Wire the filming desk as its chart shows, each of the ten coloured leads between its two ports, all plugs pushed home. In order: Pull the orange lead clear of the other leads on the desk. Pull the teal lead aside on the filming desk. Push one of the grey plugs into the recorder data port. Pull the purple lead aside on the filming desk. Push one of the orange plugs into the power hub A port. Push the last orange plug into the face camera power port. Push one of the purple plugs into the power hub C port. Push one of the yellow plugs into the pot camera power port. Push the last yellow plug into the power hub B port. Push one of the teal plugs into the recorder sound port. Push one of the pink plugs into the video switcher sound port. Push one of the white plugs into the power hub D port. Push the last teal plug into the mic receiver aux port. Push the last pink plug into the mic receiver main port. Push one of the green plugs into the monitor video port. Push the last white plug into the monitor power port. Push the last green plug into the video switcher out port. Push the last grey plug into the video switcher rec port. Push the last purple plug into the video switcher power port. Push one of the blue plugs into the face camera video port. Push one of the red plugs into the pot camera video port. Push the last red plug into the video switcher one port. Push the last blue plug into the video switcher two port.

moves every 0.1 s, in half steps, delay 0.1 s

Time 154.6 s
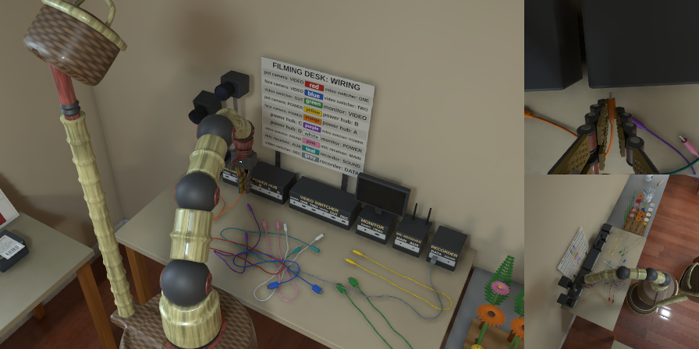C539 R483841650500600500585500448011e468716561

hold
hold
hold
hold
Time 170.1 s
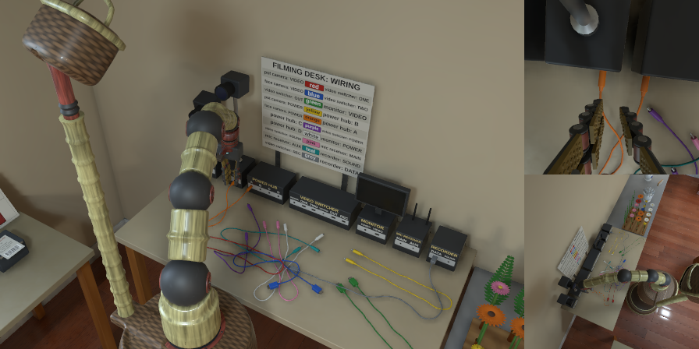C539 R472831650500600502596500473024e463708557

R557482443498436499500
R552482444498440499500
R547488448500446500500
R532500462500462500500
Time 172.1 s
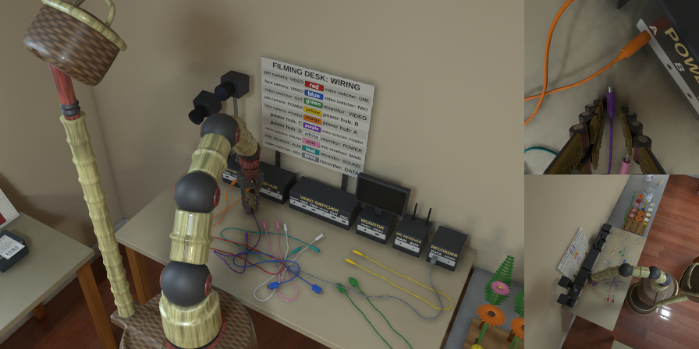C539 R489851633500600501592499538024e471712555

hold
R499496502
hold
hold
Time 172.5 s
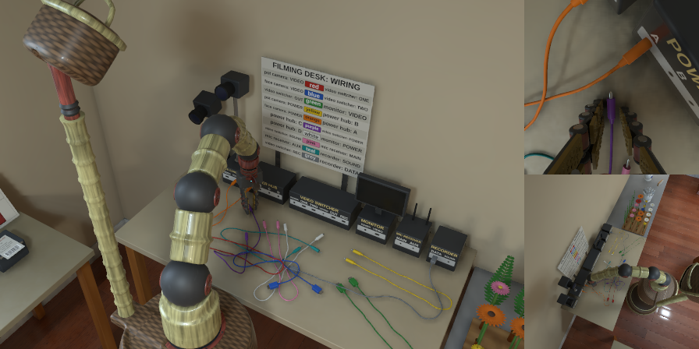C539 R488851635500600501592499538024e471713556

hold
hold
hold
R501496496500500500476
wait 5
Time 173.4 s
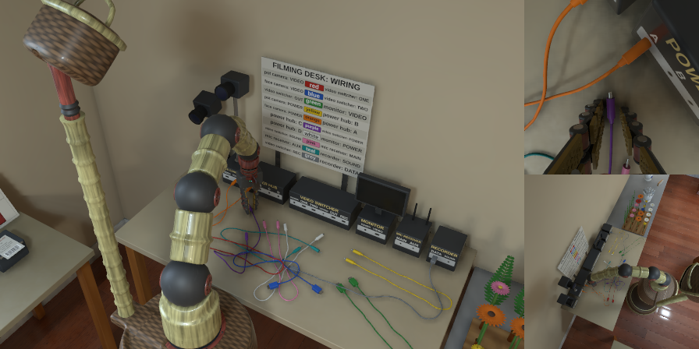C539 R488851634500600501592499538019e471713556

hold
hold
hold
hold
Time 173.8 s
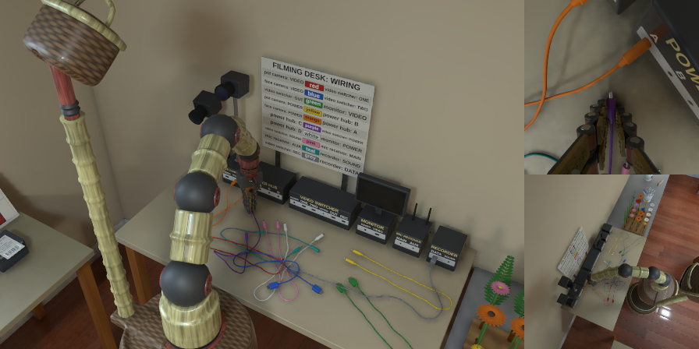C539 R488851634500600501592499538011e471713556

hold
hold
R501474498
R503452499500504500500
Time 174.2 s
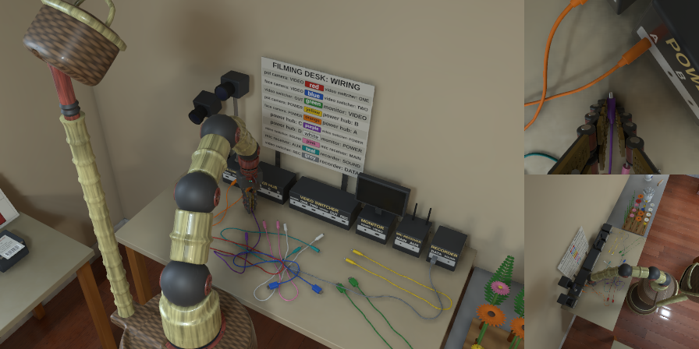C539 R488849635500600501592499538011e471712555

R508442501500518500500
R515452499499534502500
R524470504499550502500
R530492506498560499500
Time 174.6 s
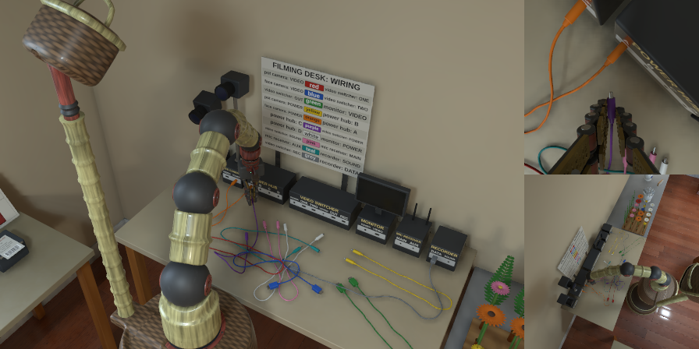C539 R490840635500600501598500521011e471707553

R529502507498562499500
R528500509500562500500
R527498507500562500500
R528498505500558500500
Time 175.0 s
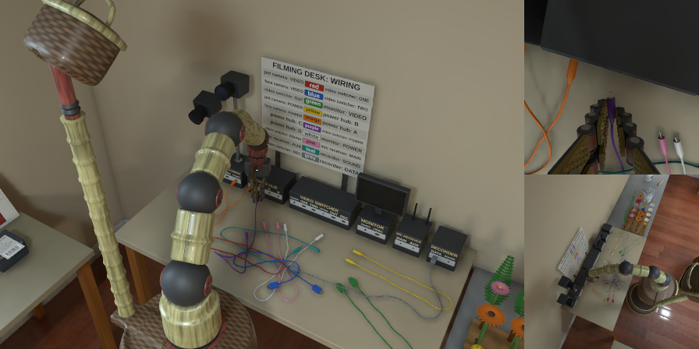C539 R497841637500600500596500473011e475709554

R524502510500540500500
R520508515500522500500
R511506510
hold
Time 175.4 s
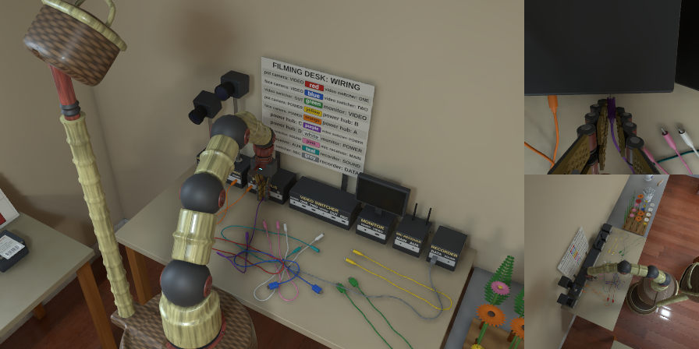C539 R502843640499600499586500449011e478714557

R499494497503500499500
hold
hold
hold
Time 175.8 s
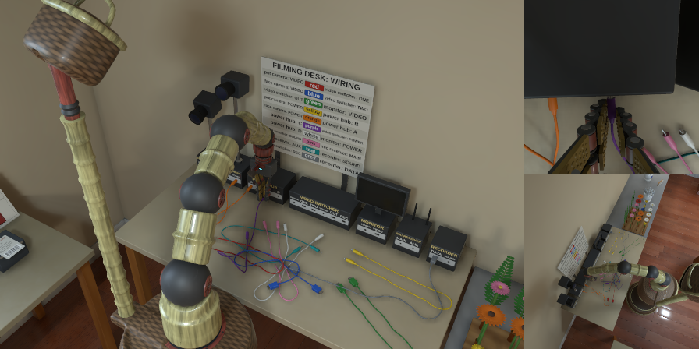C539 R502842640500600500586500449011e478713556

hold
hold
hold
R504494499
R505494504499502502500
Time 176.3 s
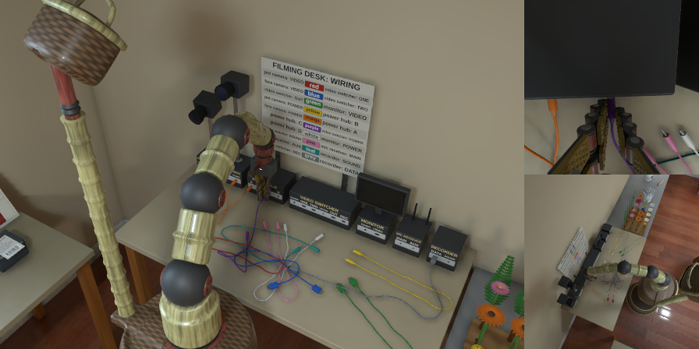C539 R502842641500600500586500449011e478714557

R507496504
R507498504
R506496508
R509496511
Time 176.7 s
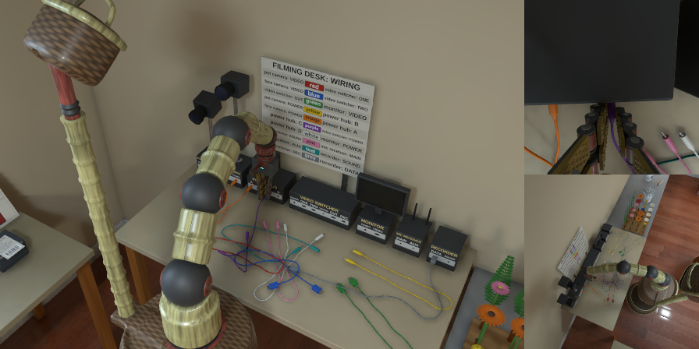C539 R503842642499600499586501448011e479715557

R512496515
R513496517
hold
hold
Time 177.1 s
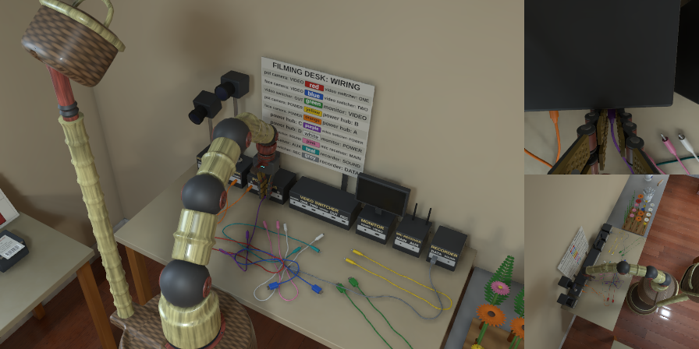C539 R504842644498600498586501448011e480718559

R502496501
R500494494
R498494493
hold
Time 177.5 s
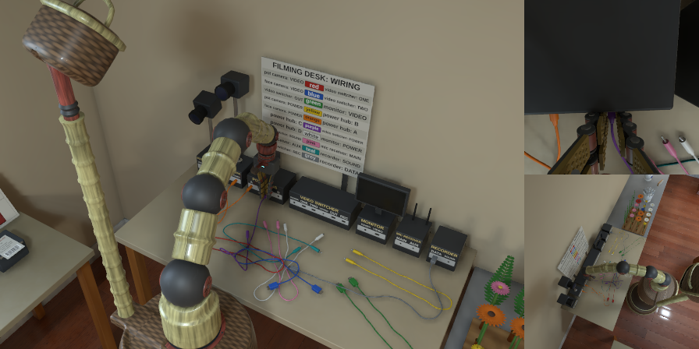C539 R504842644499600499586501448011e479716558

hold
hold
hold
hold
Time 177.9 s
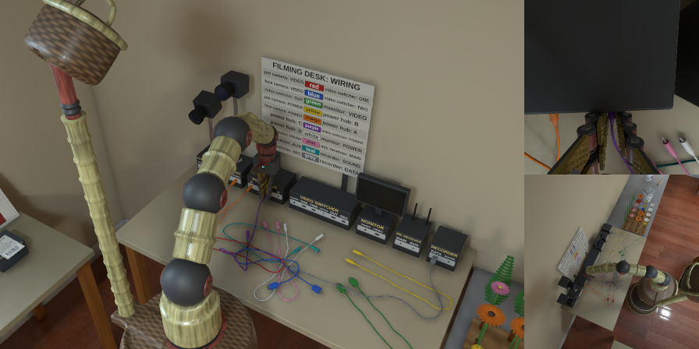C539 R504842644499600500586501448011e479716558

R501494496500500500513
hold
hold
hold
hold
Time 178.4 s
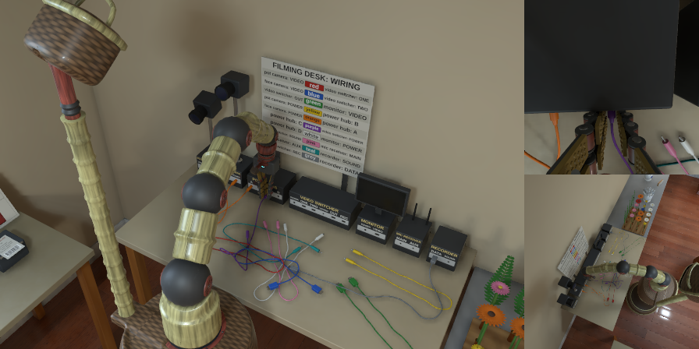C539 R504842644499600500586501448017e479716558

hold
R499494496
R496478488
R493460477501498498500
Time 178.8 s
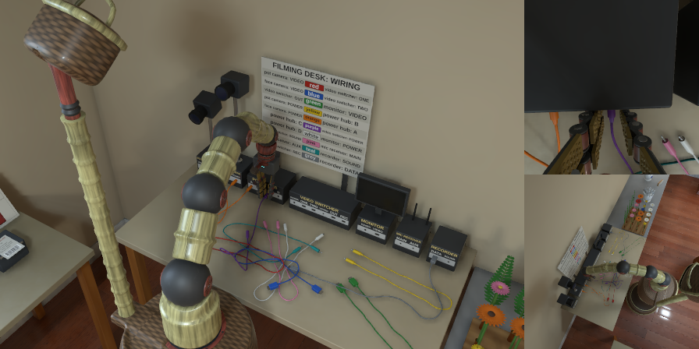C539 R503841643499600499586501448024e479715557

R504450451501490498500
R522454427500480500500
R552466418499468502500
R577480420499458502500
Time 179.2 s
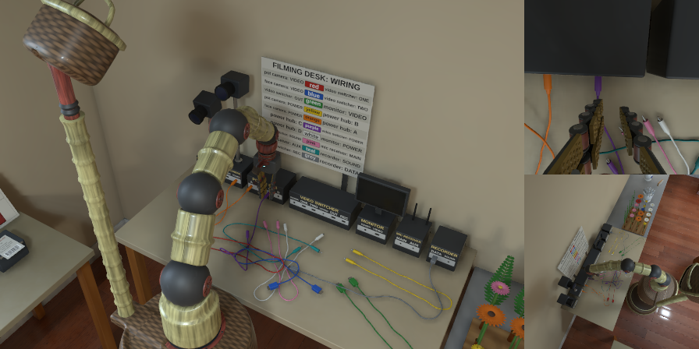C539 R508832629500600500592500461024e480702547

R589488422500454500500
R590490420498452499500
R588486419498452499500
R586484419500454500500
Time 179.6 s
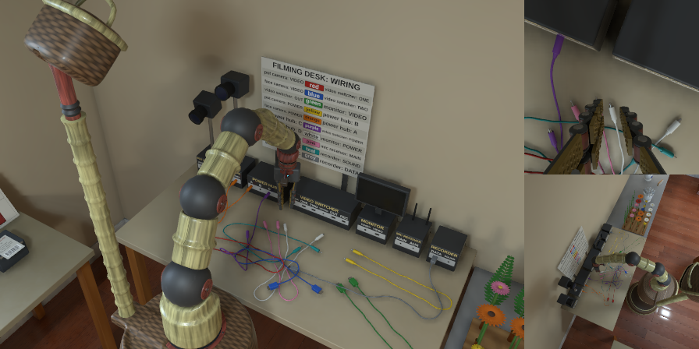C539 R527830612500600500600500496024e489697538

R586484419501454498500
R588486419499454497500
R588486419498454499500
R588488419500454500500
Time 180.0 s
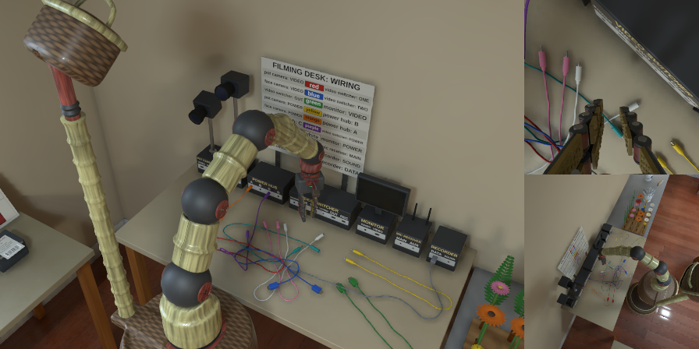C539 R544828597500600501596500527024e495693530

R590488420501454498500
R588486419499454497500
R586486419498454499500
R585488421498454499500
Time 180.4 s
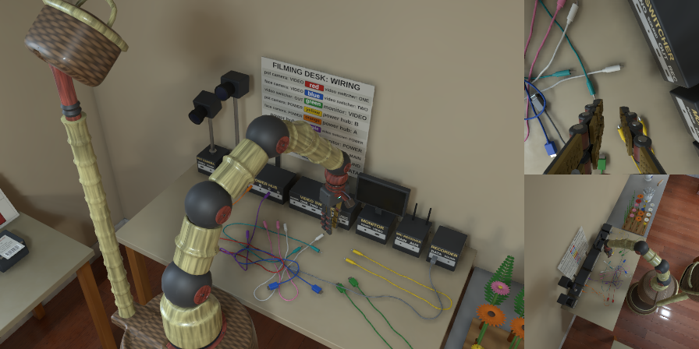C539 R563825579500600501581499558024e504691521

R578496429501460498500
R564506441501466498500
R539518464499478497500
R518524485499490497500
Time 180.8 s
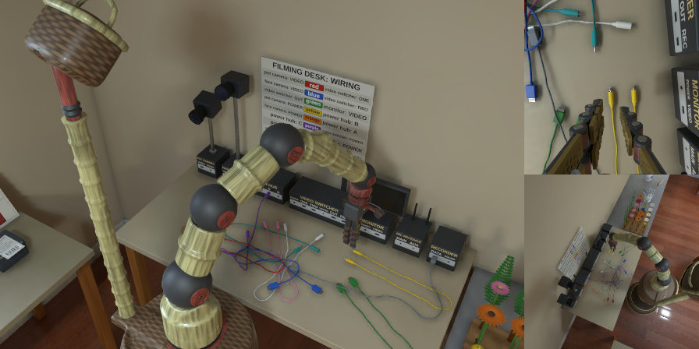C539 R579827564500600501561499580024e513693513

R501518496
hold
hold
hold
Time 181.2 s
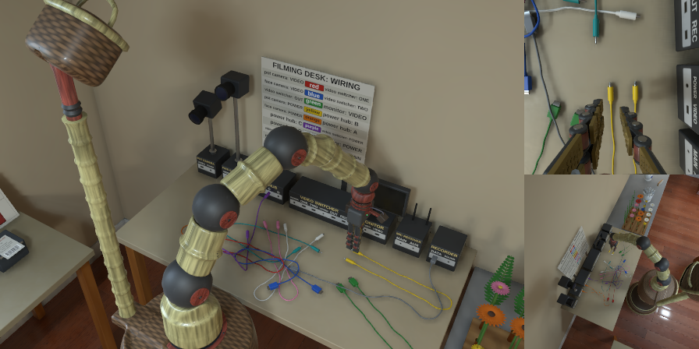C539 R580830563500600501559499580024e514695513

hold
hold
R497498501
R495496503
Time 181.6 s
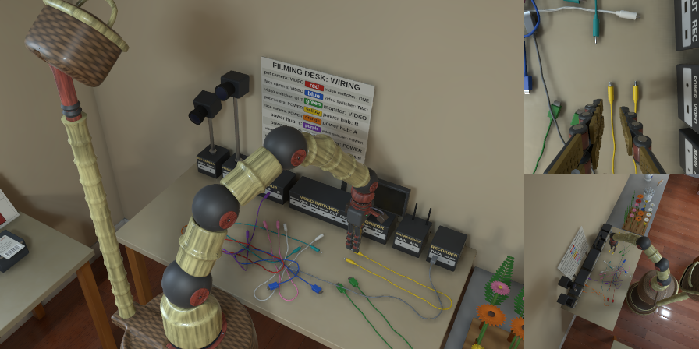C539 R580830563500600501560499580024e514695513

hold
hold
hold
R498516499
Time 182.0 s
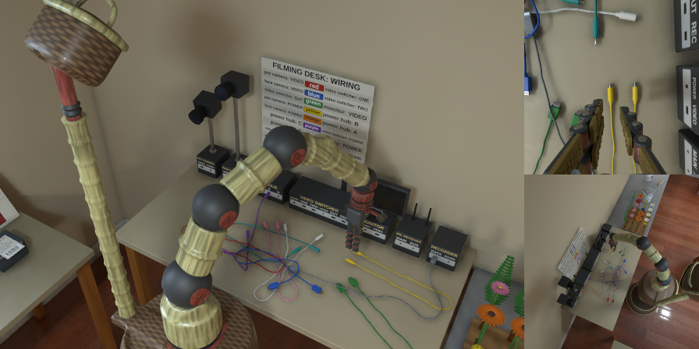C539 R580830564501600501560499580024e514695513

R498538499
R497558497
R497562497
R497558497
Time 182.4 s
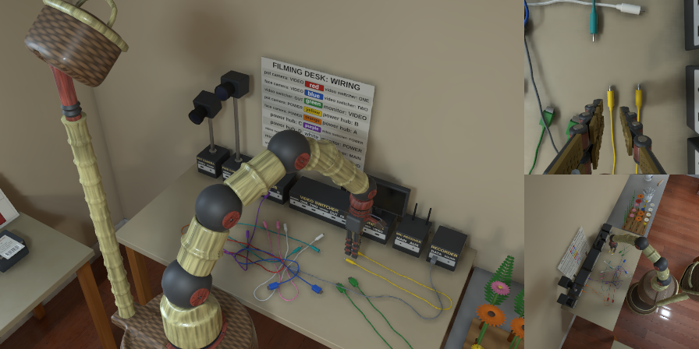C539 R580842564500600501560500580024e518701516

R496548499
R496536499
R496522499
R498508499
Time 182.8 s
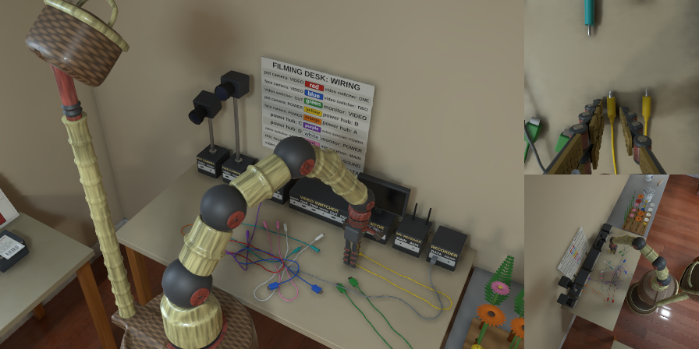C539 R580850563500600501560499580024e521706518

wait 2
R496496499500500500476
hold
R498496499
hold
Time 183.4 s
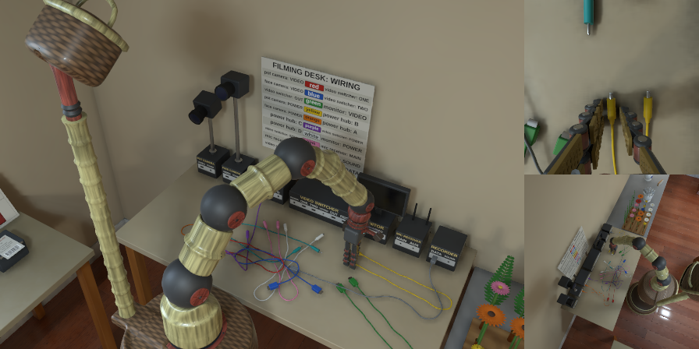C539 R580851563500600501560499580023e521707518

hold
hold
hold
hold
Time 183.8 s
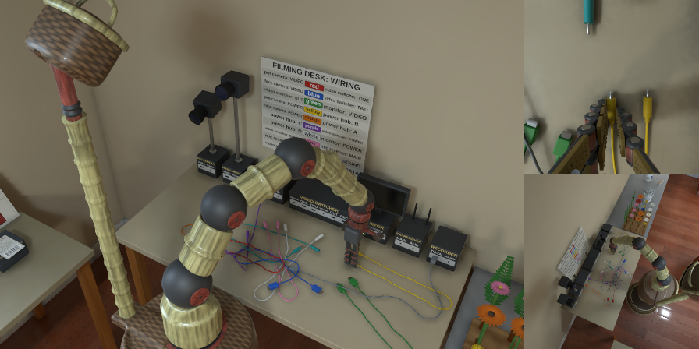C539 R580851563500600501560499580011e521707518

hold
hold
R496472499
R496444499
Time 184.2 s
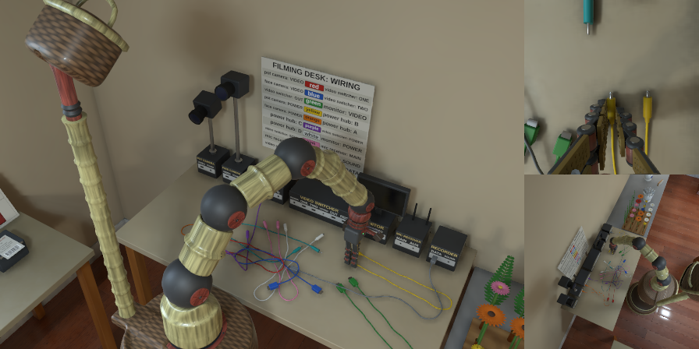C539 R580849563500600501560499580010e520705518

R494414500500502500500
R487396500499506504500
R485382501501508504500
R483378501502508507500
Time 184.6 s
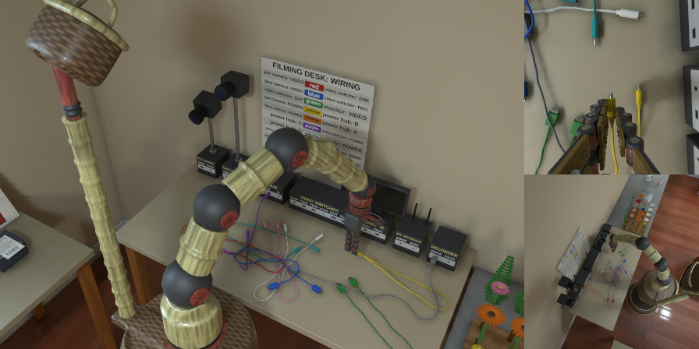C539 R578828564500600502563499578010e513693513

R481378500502510507500
R483376501502510507500
R481376500500510506500
R480376502500510506500
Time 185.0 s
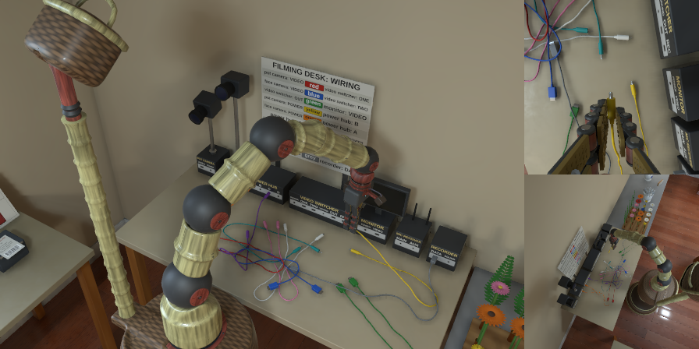C539 R574802564496600504568500573010e504681506

R480376502502510507500
R480374502502510507500
R481374500503510505500
R481376500503510505500
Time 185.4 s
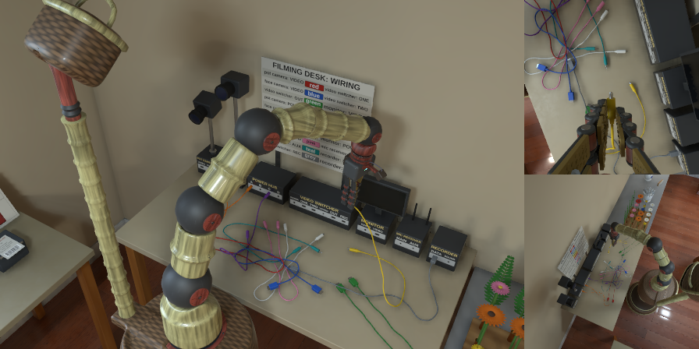C539 R571779564493600506573501568010e498674501

R481376500502510507500
R482376503502510507500
R482376503502510507500
R478376503504510506500
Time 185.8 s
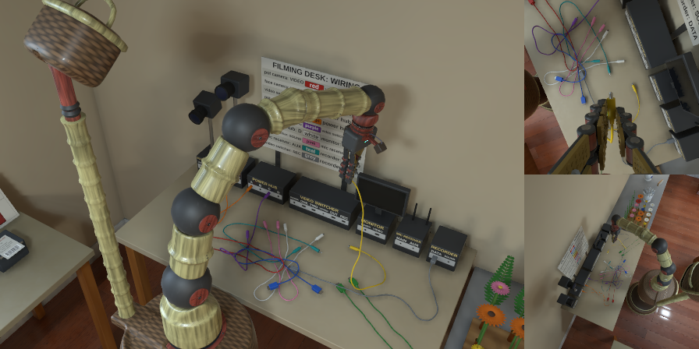C539 R566749564489599509578503562010e491667495

R473376504506510506500
R468378506508510509500
R462380513511510512500
R458384518515510513500
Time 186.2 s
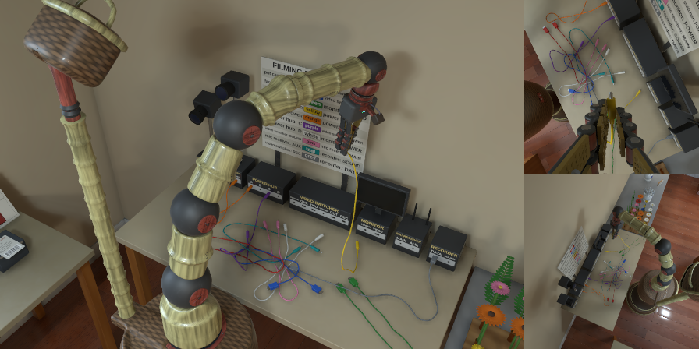C539 R560723566485598516583503556010e487663492

R451386520516510514500
R444388522520510515500
R439390526524510516500
R436394527525512519500
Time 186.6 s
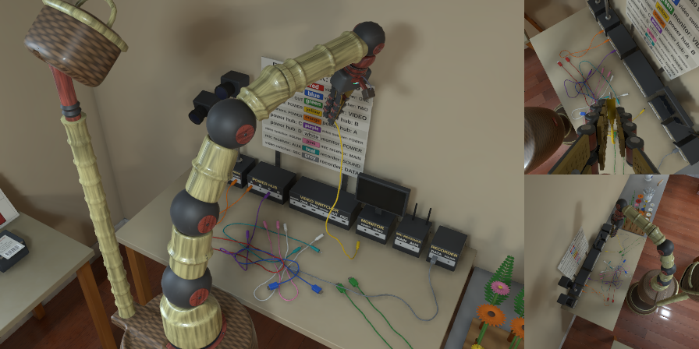C539 R548699571477592531587504550010e482661489

R436394529526512517500
R436394529526510517500
R436392529526510517500
R437394532527510515500
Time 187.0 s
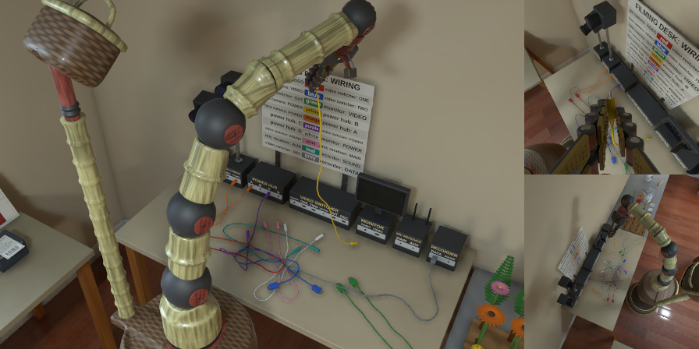C539 R535677578471582550590506543010e477658485

R434398533527512513500
R428400533527512513500
R420412539523512512500
R413426547520512511500
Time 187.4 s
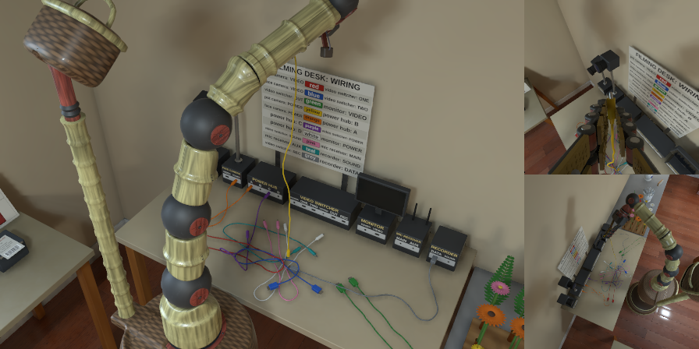C539 R519656586469568566593507536010e469656481

R405444557514512509500
R402460562511510506500
R399478564508510503500
R399492564503510503500
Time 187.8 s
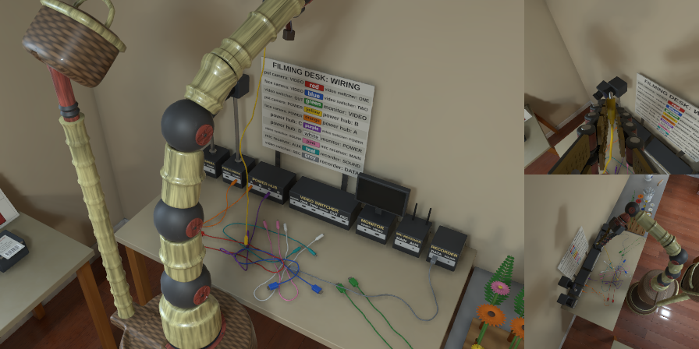C539 R499648600472562573595508529010e461654477

R399498564501510503500
R399502564499508502500
R399504564499508502500
R401504564499508502500
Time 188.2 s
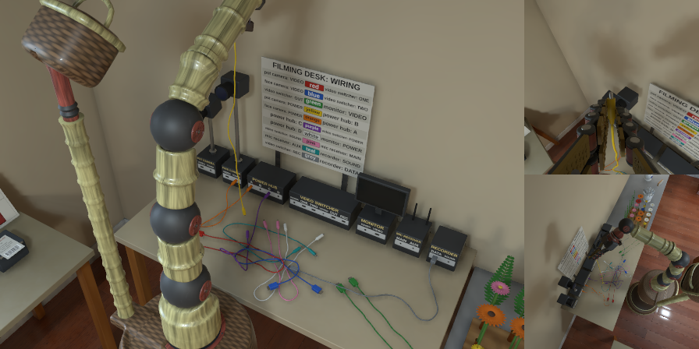C539 R477649615477563574597509522010e457654478

R401508564497508501500
R407512558497508501500
R442508536
hold
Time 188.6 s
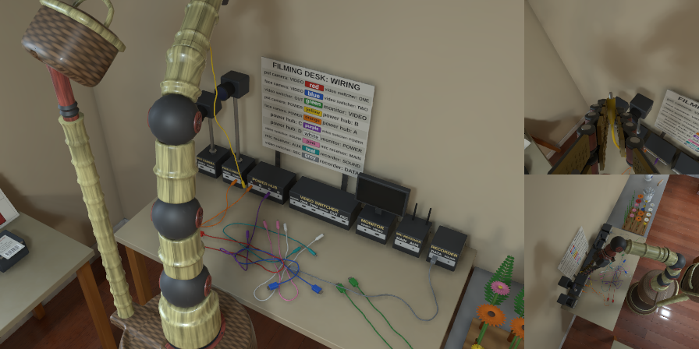C539 R458652628481564574598510516010e455655485

hold
hold
hold
hold
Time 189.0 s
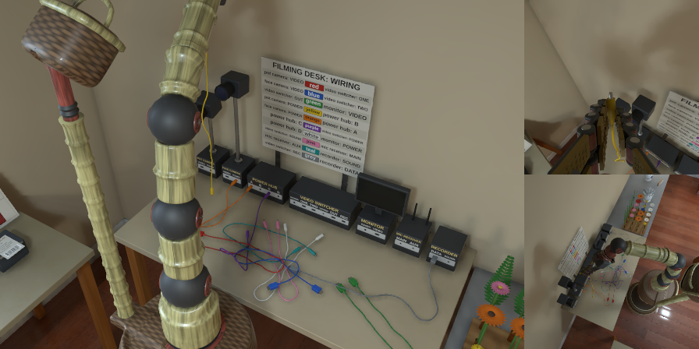C539 R459651627480564575598511517010e455655484

R496502501
R499500497
hold
hold
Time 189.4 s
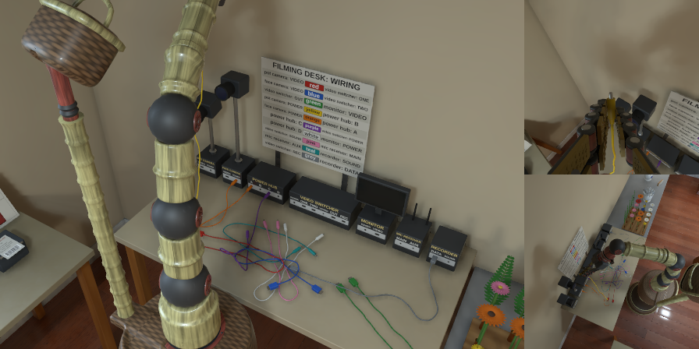C539 R458652628480564574598511517010e455655484

hold
R496500501498502499500
R463520524494504500500
R429544544487508500500
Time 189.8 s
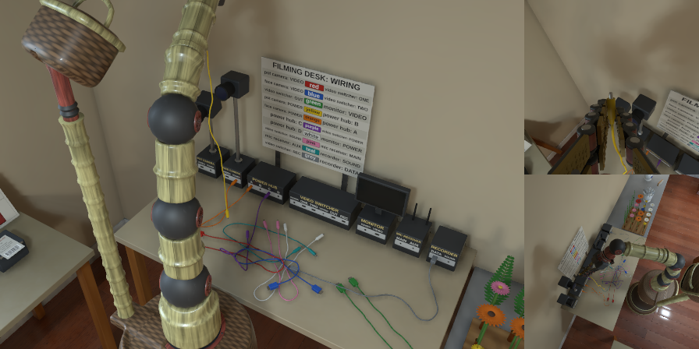C539 R456653629481565573598511515010e455655487

R424574545480508498500
R437592530475506498500
R453602503473504499500
R462604481470506501500
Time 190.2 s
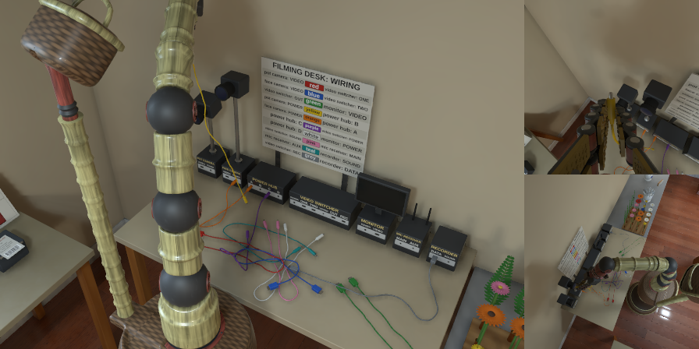C539 R442671638486576563599512508010e452658496

R461602464470506501500
R454602460470504501500
R451602457470504501500
R452602453470506501500
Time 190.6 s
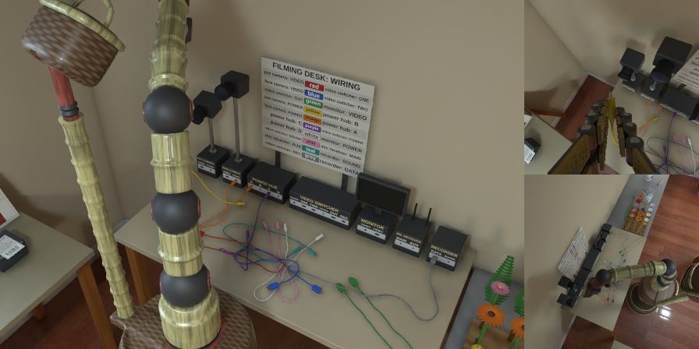C539 R433694632488588546599513501010e450659499

R454600449472506501500
R455596445473504504500
R455594445473504504500
R454596447473506504500
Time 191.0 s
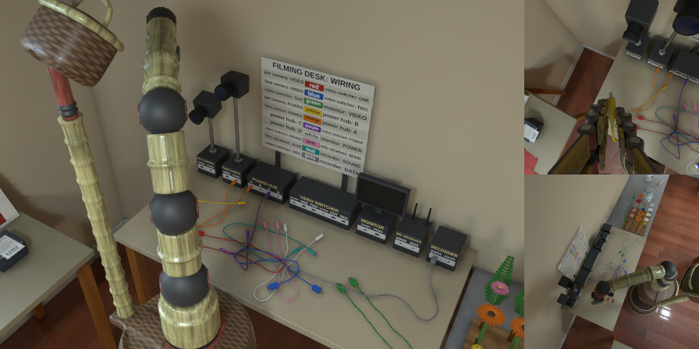C539 R422717622488595527599514494010e447660499

R452600455475506505500
R452602461478506503500
R455604470482506504500
R458608480486506504500
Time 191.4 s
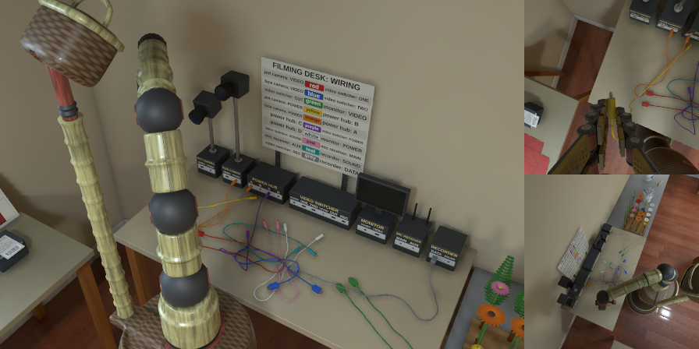C539 R410743613486599509598515486010e443663505

R459608489490508505500
R461608498492508504500
R464610507497508503500
R464610513501510503500
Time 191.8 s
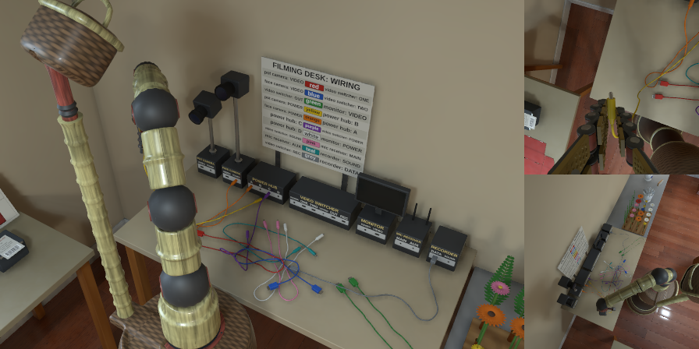C539 R401768613484599503596516479010e439668514

R465608518501510503500
R468606521503510503500
R482608530503510503500
R498604539503512503500
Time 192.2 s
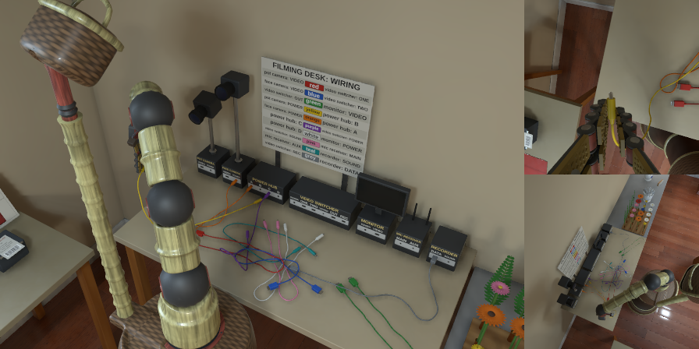C539 R394793619483598505594517472010e434677526

R524592554503514503500
R548580564504514501500
R567566573504514501500
R576556576504514501500
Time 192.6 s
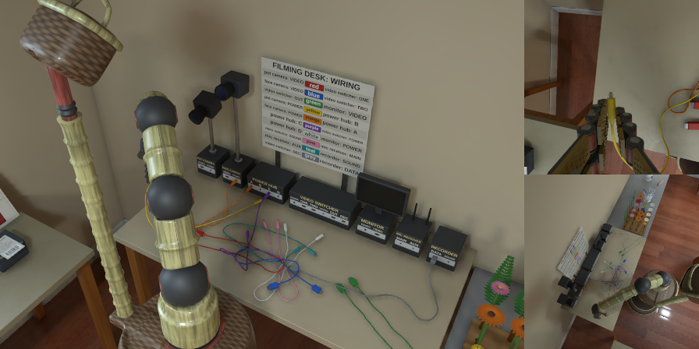C539 R403812633483598506591519462010e435689540

R578552576503514503500
R577550574504514501500
R571548572504512501500
R565544570504510501500
